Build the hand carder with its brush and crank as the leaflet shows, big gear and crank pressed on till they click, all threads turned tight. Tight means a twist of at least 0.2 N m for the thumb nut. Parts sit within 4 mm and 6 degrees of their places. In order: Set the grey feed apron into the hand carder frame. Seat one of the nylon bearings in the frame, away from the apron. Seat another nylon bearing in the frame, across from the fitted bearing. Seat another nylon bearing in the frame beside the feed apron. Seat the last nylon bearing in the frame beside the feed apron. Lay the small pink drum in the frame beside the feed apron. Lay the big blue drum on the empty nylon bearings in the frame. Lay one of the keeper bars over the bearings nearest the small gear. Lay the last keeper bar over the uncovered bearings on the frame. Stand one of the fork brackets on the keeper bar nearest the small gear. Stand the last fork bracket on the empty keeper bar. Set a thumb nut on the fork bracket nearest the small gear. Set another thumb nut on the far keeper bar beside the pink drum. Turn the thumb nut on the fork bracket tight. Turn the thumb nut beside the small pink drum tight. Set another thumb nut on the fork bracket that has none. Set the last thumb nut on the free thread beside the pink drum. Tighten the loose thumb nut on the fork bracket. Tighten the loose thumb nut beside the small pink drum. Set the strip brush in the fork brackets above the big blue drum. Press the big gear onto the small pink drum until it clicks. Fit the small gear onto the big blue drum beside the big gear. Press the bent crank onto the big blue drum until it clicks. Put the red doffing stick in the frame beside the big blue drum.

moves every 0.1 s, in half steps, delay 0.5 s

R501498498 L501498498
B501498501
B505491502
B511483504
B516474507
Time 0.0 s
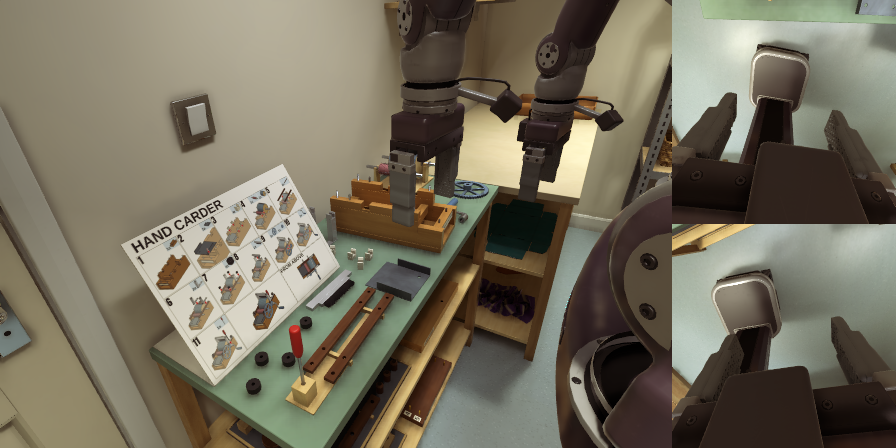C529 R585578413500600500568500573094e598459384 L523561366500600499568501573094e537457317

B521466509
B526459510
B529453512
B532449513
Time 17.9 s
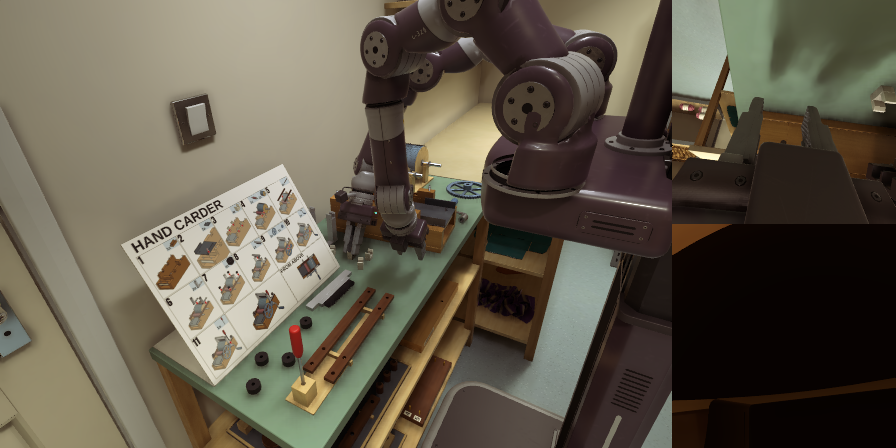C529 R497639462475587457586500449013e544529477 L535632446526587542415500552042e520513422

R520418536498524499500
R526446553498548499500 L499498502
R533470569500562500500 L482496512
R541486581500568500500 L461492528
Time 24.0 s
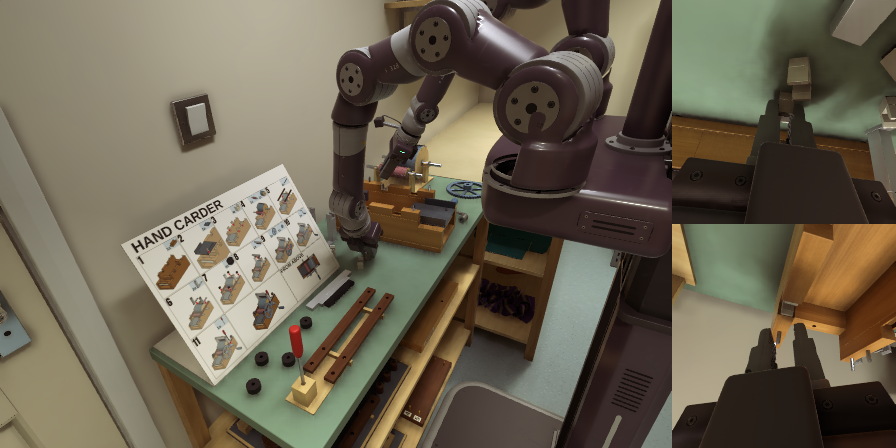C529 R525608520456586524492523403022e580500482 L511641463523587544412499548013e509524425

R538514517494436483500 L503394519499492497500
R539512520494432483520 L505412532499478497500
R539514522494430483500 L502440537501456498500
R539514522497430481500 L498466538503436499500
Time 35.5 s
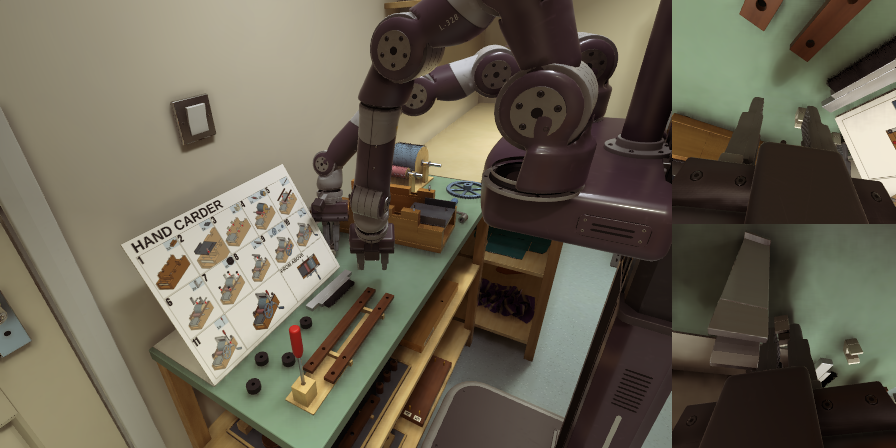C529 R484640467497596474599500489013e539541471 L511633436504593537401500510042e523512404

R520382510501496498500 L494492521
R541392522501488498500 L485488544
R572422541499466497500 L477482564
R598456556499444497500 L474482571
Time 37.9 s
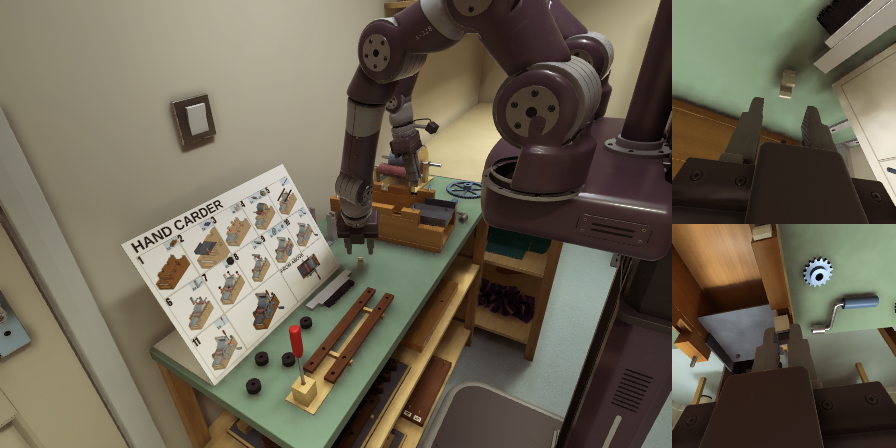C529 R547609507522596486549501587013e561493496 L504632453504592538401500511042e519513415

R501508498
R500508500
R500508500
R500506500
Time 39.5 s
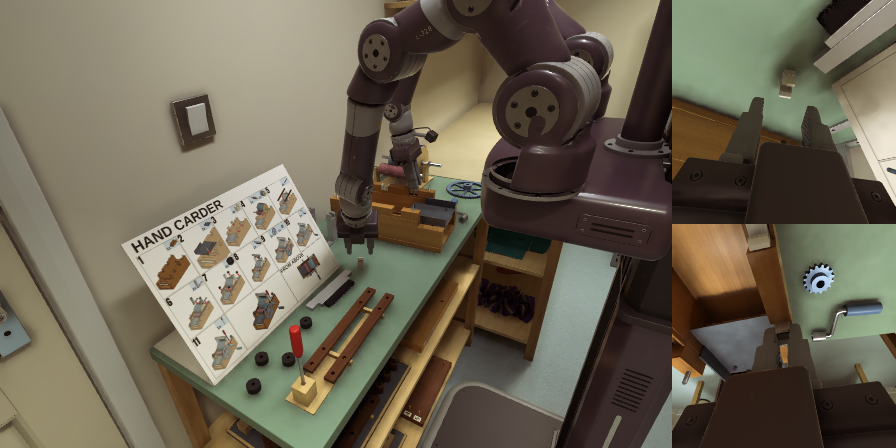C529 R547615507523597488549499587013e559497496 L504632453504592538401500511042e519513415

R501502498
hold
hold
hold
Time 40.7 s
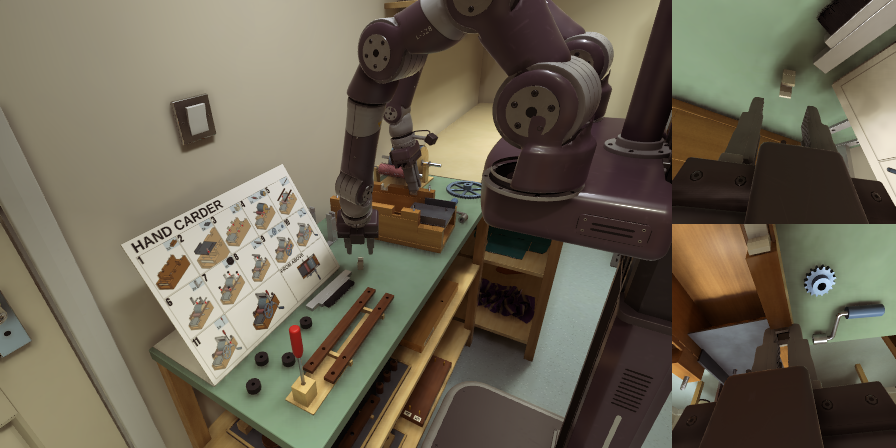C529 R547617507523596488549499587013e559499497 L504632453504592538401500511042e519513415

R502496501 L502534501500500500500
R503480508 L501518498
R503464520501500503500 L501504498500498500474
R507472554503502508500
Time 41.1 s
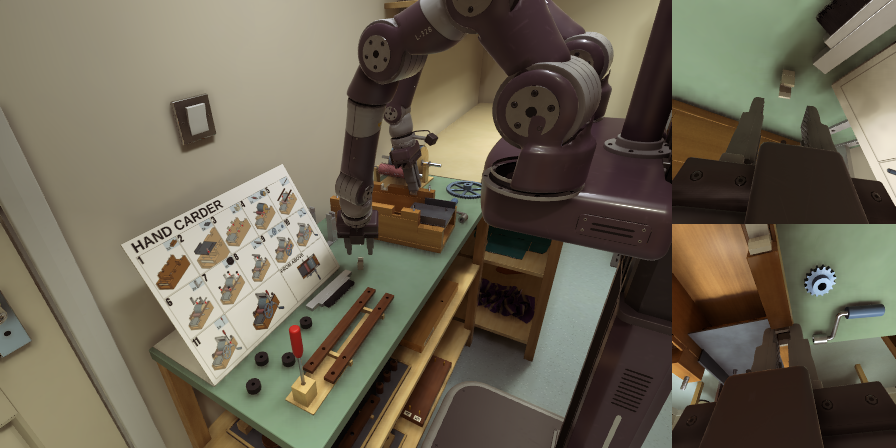C529 R547617507523597488549499587023e559499496 L504634453504593538401500511028e519515415

R510490588506504511540
R513500608508506512540
R513500615510506513530
R513500615511506515500
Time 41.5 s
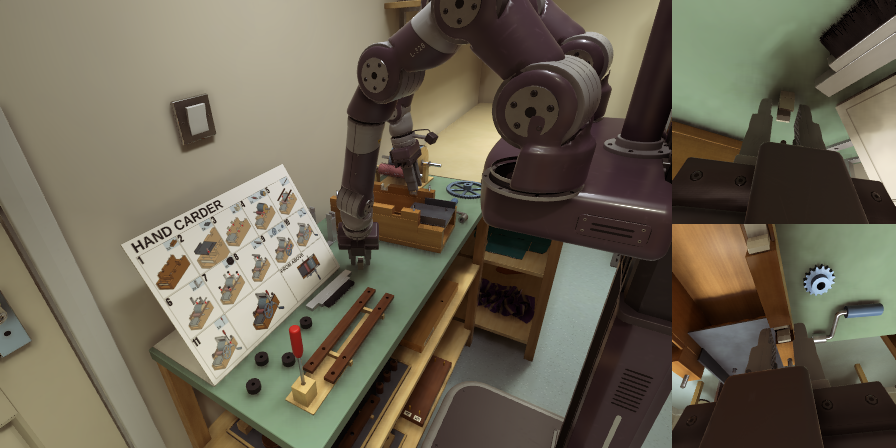C529 R547615508523597488549499587022e560498497 L504641453504593537401500511026e518522416

R512498612511504515500 L501494498
R512498606510504513500 L501472498
R510502594510504513500 L501446498
R508514566507504509500 L503420499
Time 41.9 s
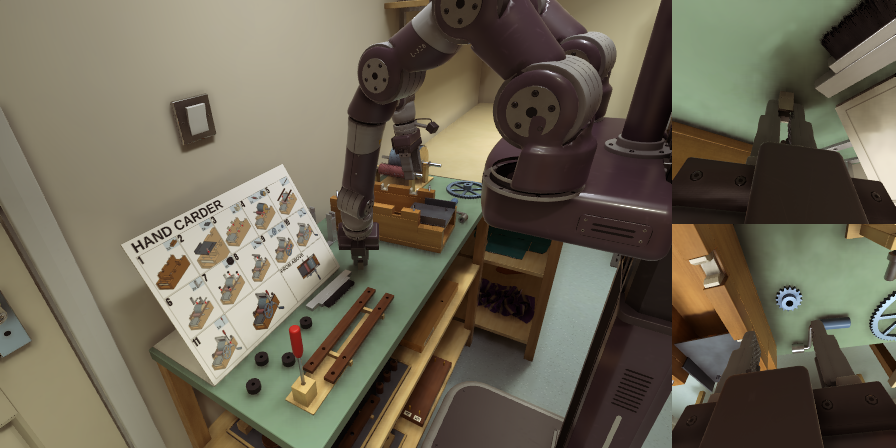C529 R548612525516598491552500586062e566497504 L504641453504593537401500510013e518522416

R503522536 L506402500
R501518513504502501500 L519404512498492499500
L530420527498478499500
R501498496502500501500 L537444536501456498500
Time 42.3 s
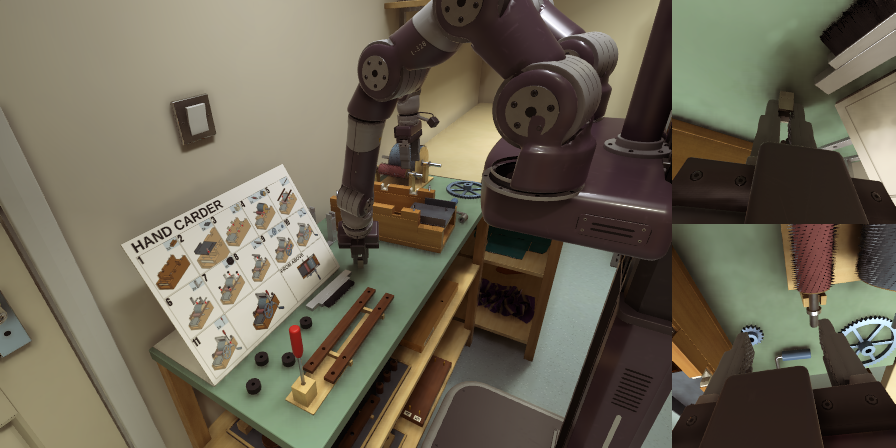C529 R550612549505600496555500584070e574502514 L504639453504593537401500510013e518519416

L540464540503438499500
R501498498 L547476544501430498500
L554482549500430500500
L557486551500430500500
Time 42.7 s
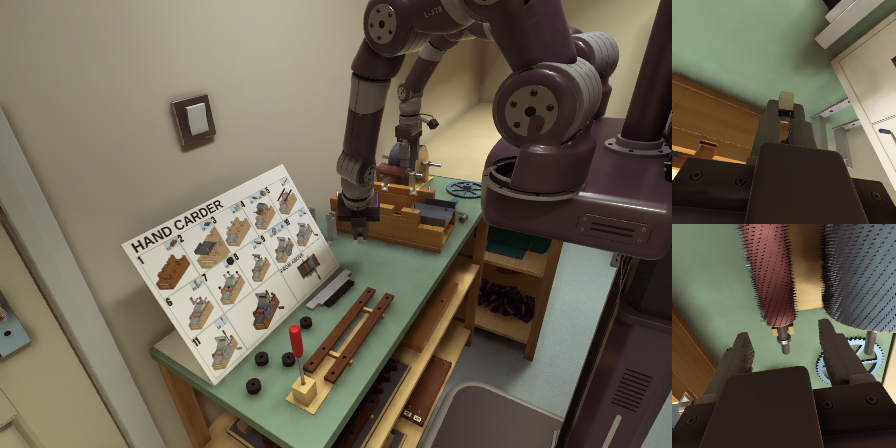C529 R551616559501600499556500583070e576508519 L505620454502593537400499508013e522502415

L558486549501430498500
L554488543501434498500
L547492538501442498500
L533504526501460498500
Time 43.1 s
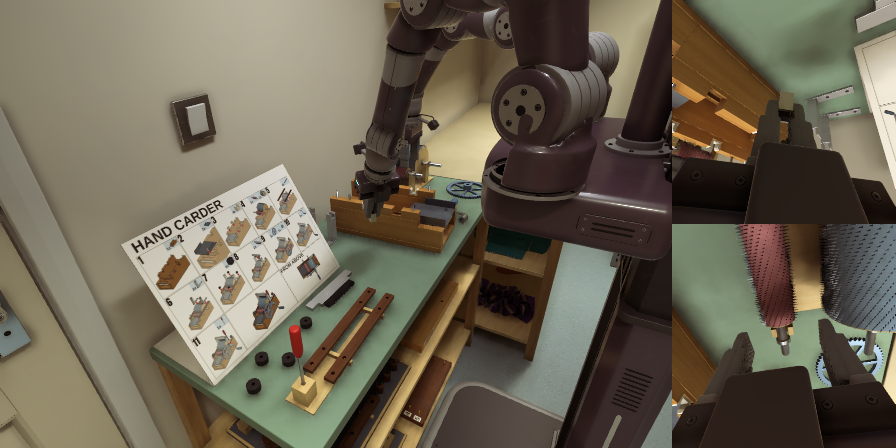C529 R551616559500600500556500583070e577508519 L513611463487593535406499467013e537496417

L516514513501478498500
L506512502
hold
L501498496502500501500
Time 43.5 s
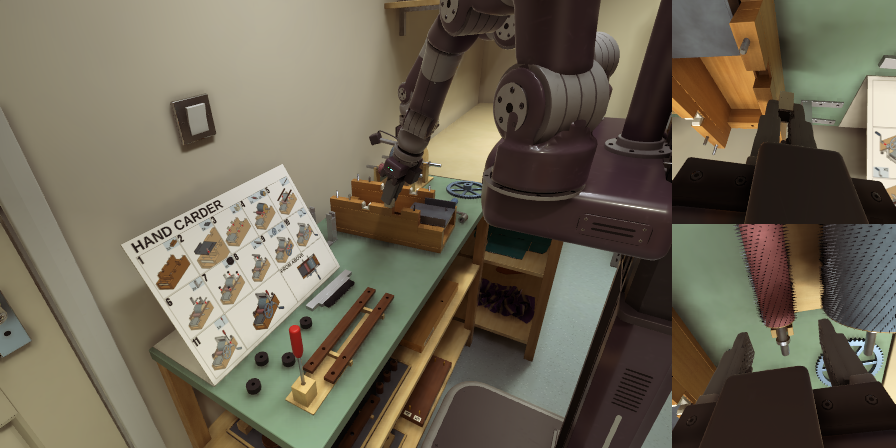C529 R551616559500600500556500583070e576508519 L525609474471593523435499424013e552500420

hold
L501498498
hold
hold
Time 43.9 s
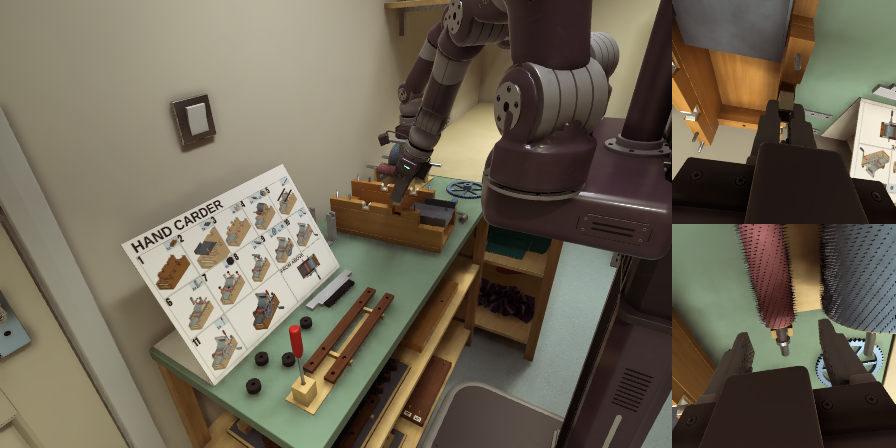C529 R551616559500600500556500583070e576508518 L529611479468593517451499413013e555504424

L500498496
L498498495
hold
hold
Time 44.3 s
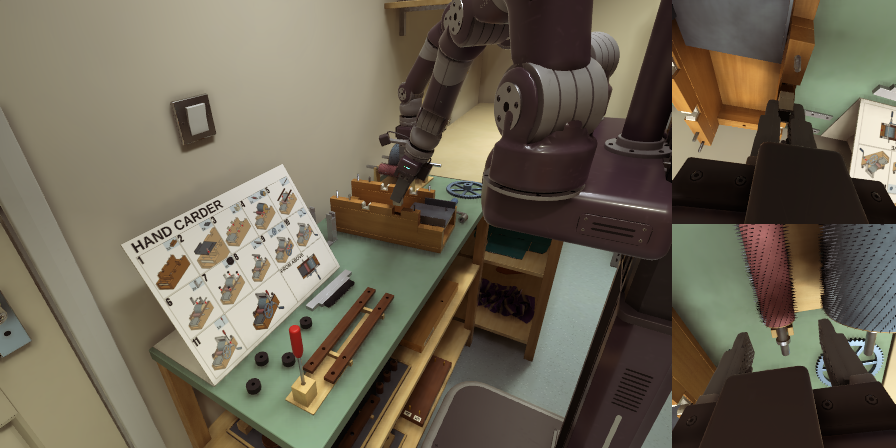C529 R551616559500600500556500583070e576508518 L530611478468593517452499413013e555504424

hold
L501500496499500502500
L501502496
L501506496
L501508496
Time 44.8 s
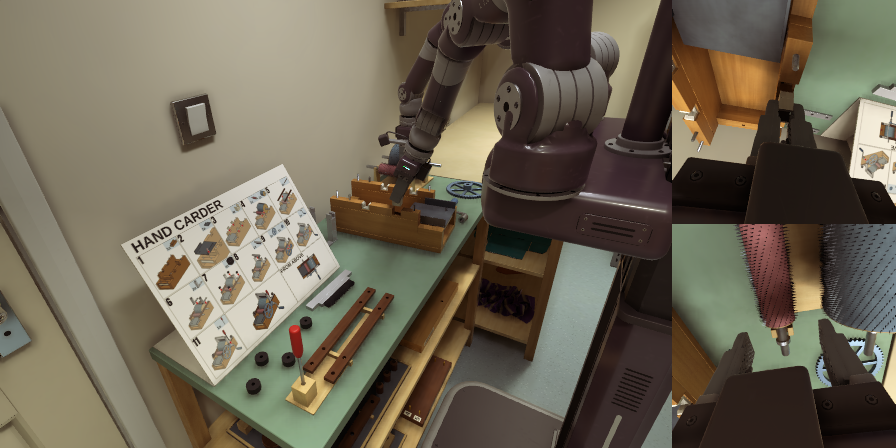C529 R551616559500600500556500583070e576508518 L529611478468593517451499413013e555504424

L501508496
L501508496
L503508497
L501506496
L501504496
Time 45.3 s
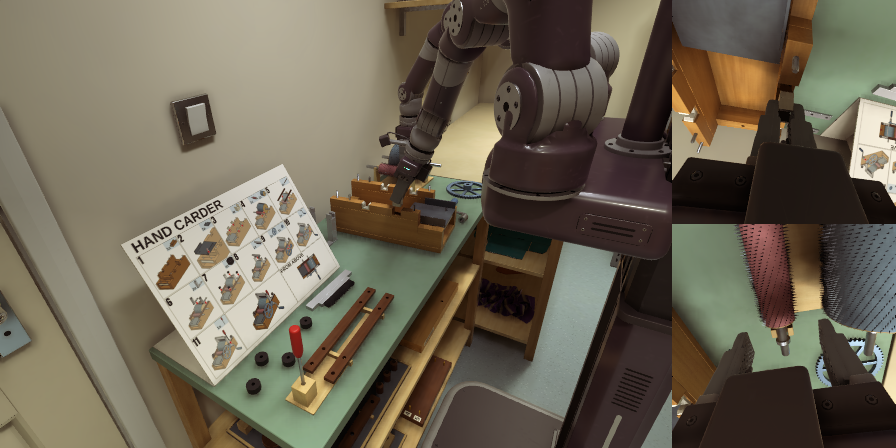C529 R551616559500600500556500583070e576508518 L529612478467593517452499413013e555505424

L500504496
L500506496
L500506496
L501506498
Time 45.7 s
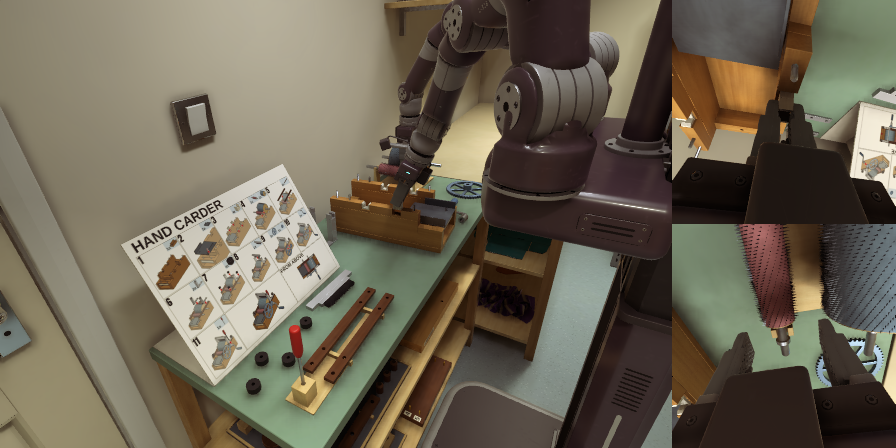C529 R551616559500600500556500583070e576508518 L530614478467593517452499413013e555506425

L502506501
L502504501
L500502496
L500502496
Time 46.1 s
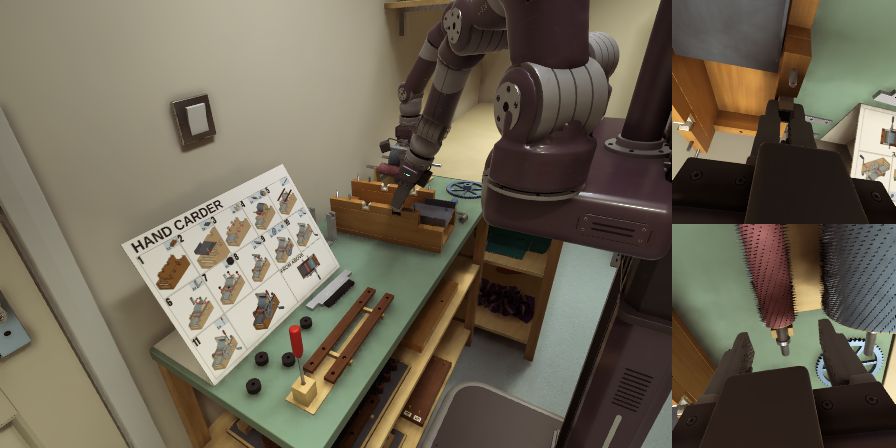C529 R551616559500600500556500583070e576508518 L529615478467593517451499413013e555507425

L501502498
L503504499
L501504498
hold
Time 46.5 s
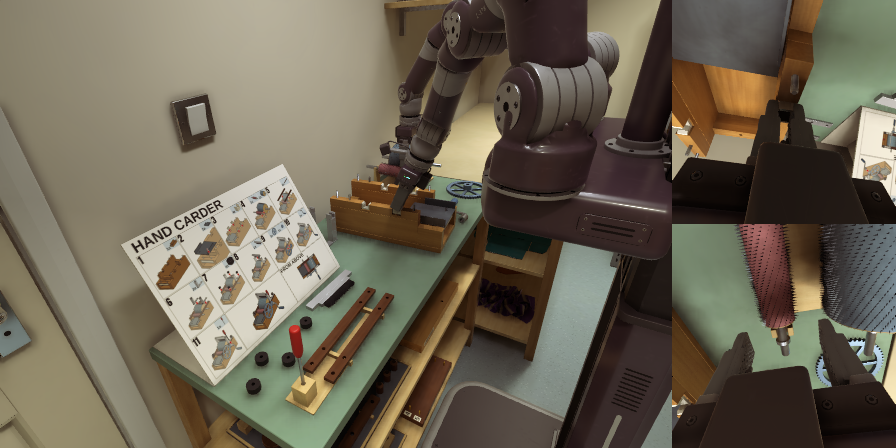C529 R551616559500600500556500583070e576508518 L530617478467593517452499413013e555509426

L501500496
hold
hold
R485506505500502500494 L501500496500498500510
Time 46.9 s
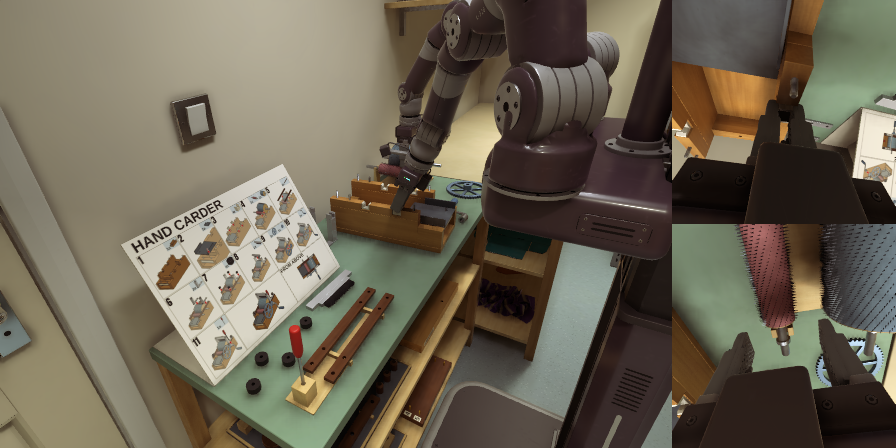C529 R551616559500600500556500583070e576508518 L530618478467593517452498413013e555509426

R469518514500504500500 L501500496500498500509
R466528515502504501500
R471532512502504501500 L500496496
R484536507 L496478488
R496536500 L487458478
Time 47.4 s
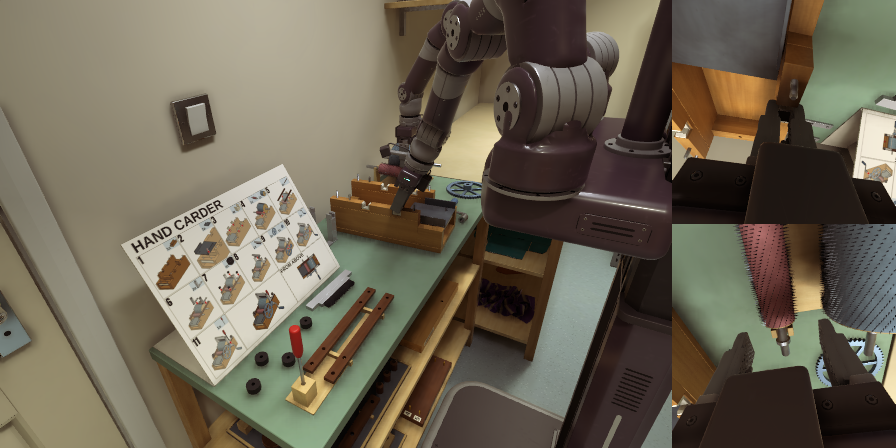C529 R550616559500600500557500582069e576508518 L529618478467593517452499413013e555510426

R501522498 L468458451
R501504498502500501479 L449466422
L441470410
L442474413
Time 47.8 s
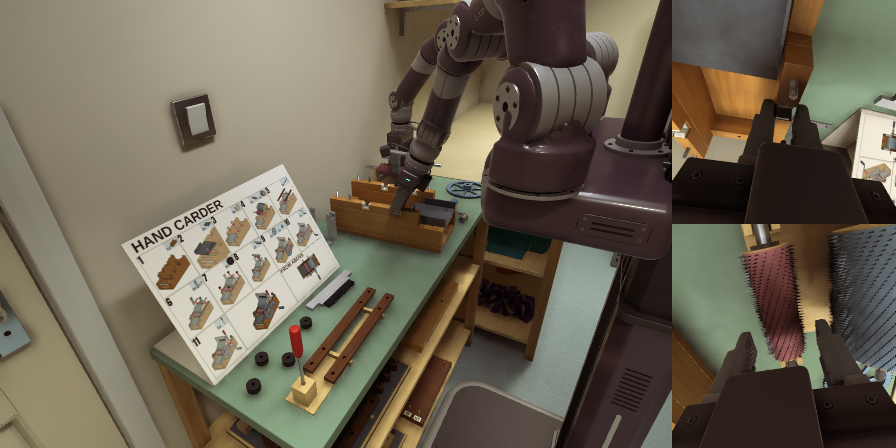C529 R543623563501600500559500581064e573518519 L529617478466593517452498412022e555510426

L454480430
R501496498 L470486451
R501496498499500502504 L484490474
R501492498 L494496489
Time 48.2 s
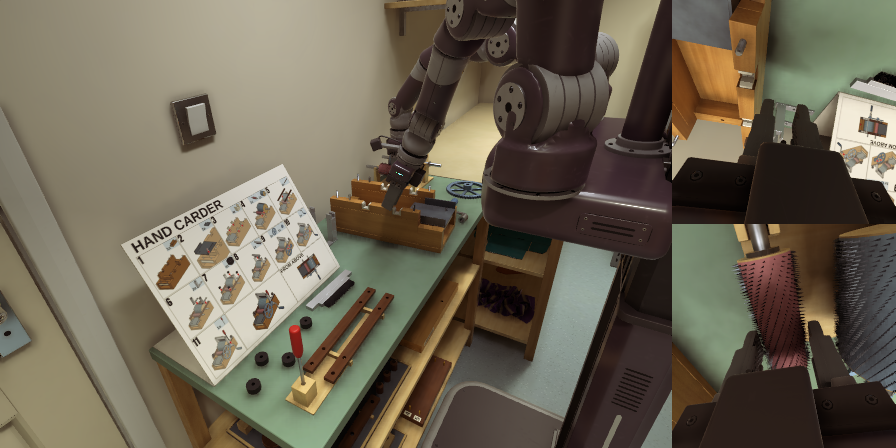C529 R543627563501600500559500581049e573524520 L522609466467593517452499412022e552501418

R501468498
R500438496e501478498 Le488482530
R498414482 L501498496
R498404467502496501500
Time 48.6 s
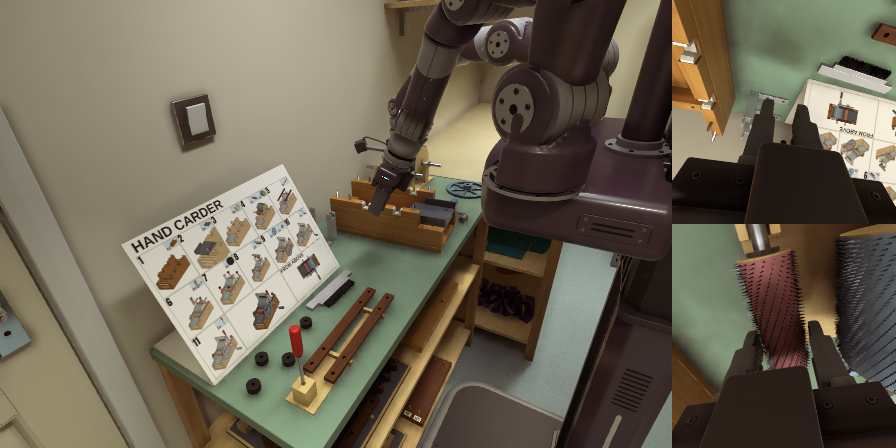C529 R543627563500600500559500581050e573524520 L513606453467593517452499412022e549495408

R499426454500474500500
R497458443500450500500
R497484432501440498500
R496492423501438498500
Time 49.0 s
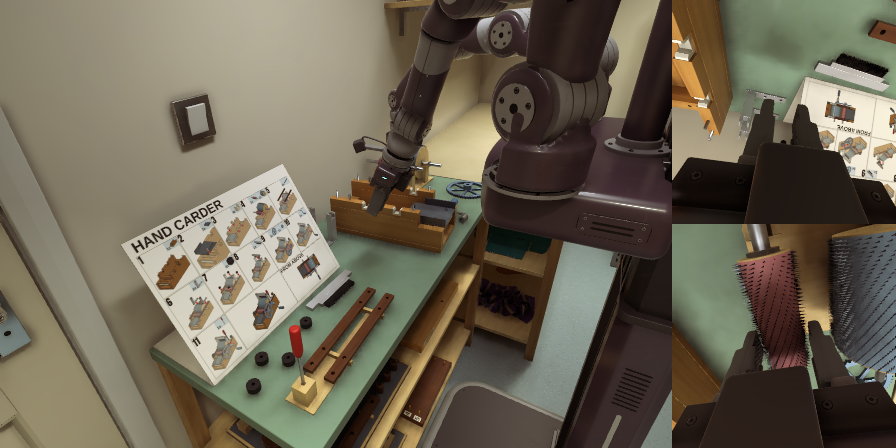C529 R543619562500600499559501581050e574520519 L513605453467593517452499412022e547493409

R496494417498436499500
R495494414498436499500
R494496412500438500500
R494496412500438500500
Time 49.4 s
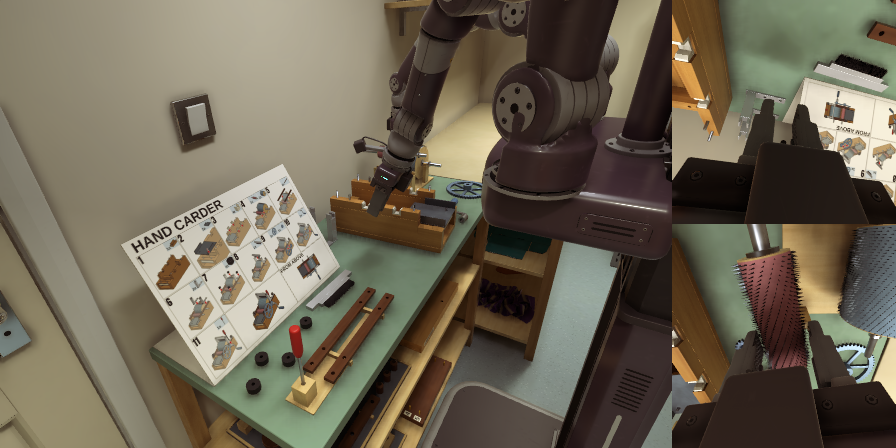C529 R543607552500600500538500593050e574504512 L513605453467593517452499412022e547492411

R496496412500436500500
R496496412498436499500
R494496412498438499500
R494496412500438500500
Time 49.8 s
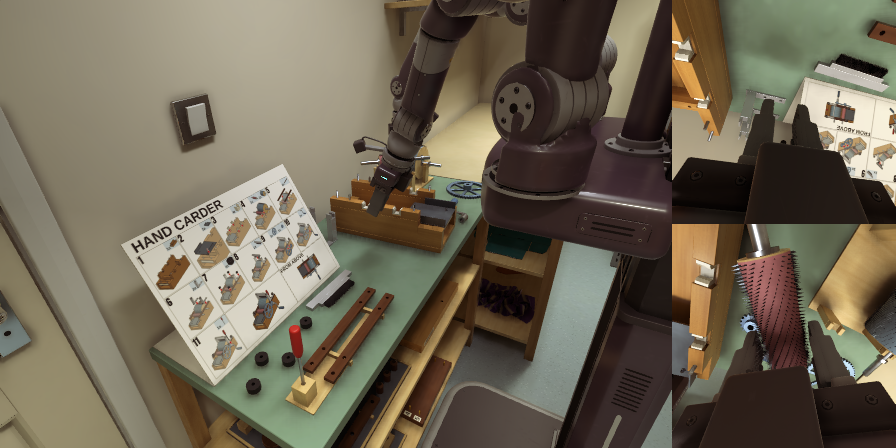C529 R542607535500600501491499600050e572496504 L513606453467593517452499412022e547492411

R495496414499438502500
R497498421497442501500
R499510442498460499500
R500520468500478500500
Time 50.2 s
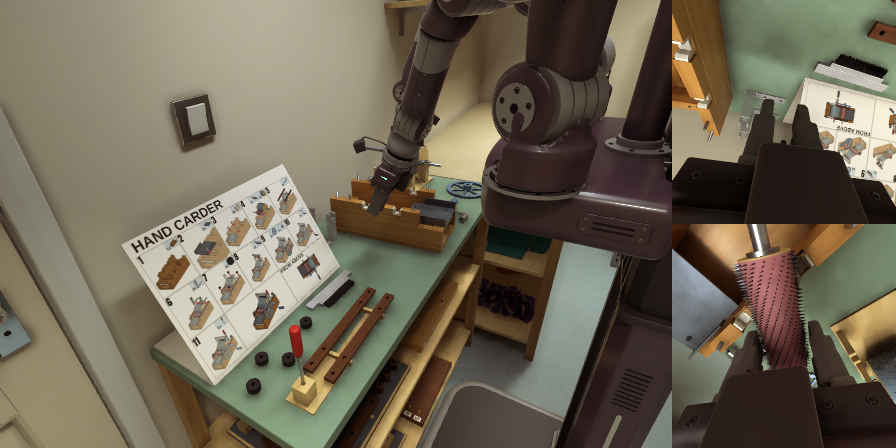C529 R542607517501600501447500585050e569490495 L513606453467593517452499412022e547492411

R501516486
R500502496
hold
hold
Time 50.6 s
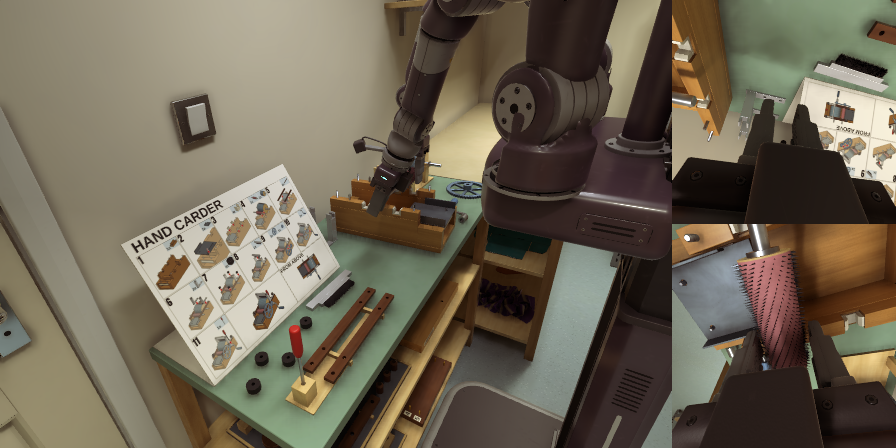C529 R541607500500600501416499554050e567487485 L513605453467593517452499412022e547492411

hold
hold
R503508499496498500500
R504520500495500502500
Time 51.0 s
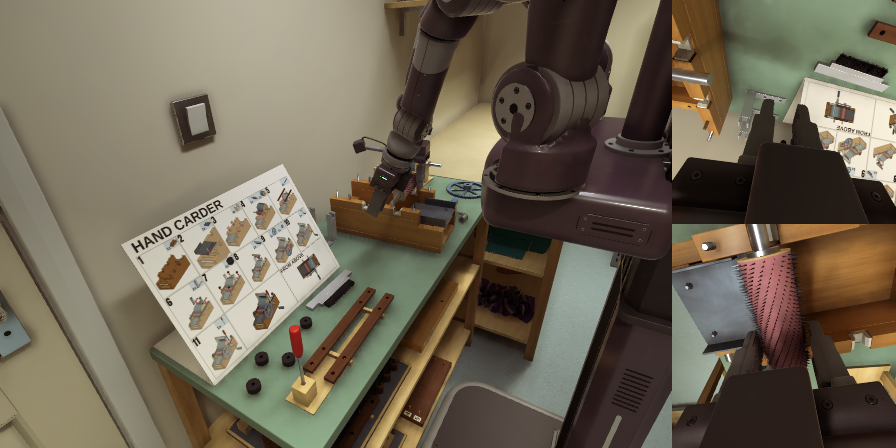C529 R541610498500600501413499549050e565489484 L513606453467593517452499412022e547492411

R504524500
R503520499499500502500
R501512496
hold
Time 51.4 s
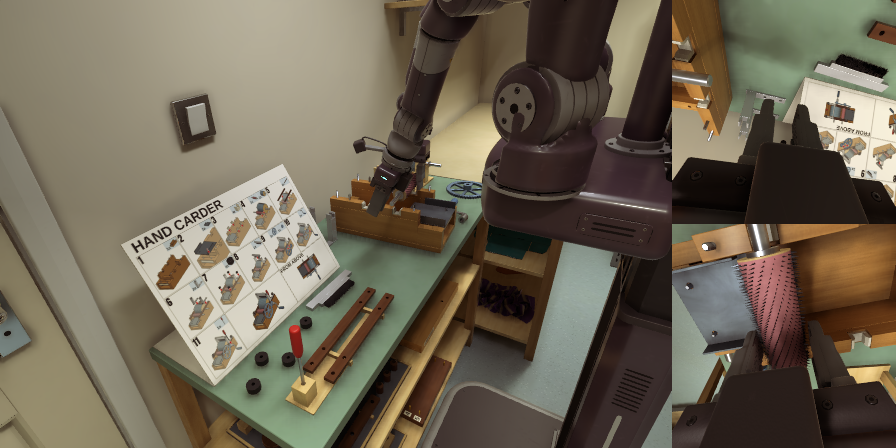C529 R541610498500600501413499549050e565489484 L513606453467593517452499412022e547492411

hold
hold
R503498499
R503502499
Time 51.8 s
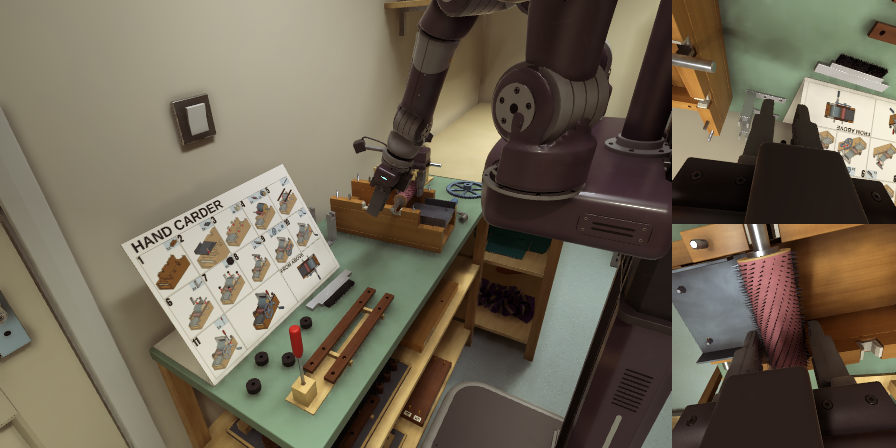C529 R541616498499600499413500549050e563493486 L513606453467593517452499412022e547492411

R503506499
R500506500
R499504497
R502502494
R503502493
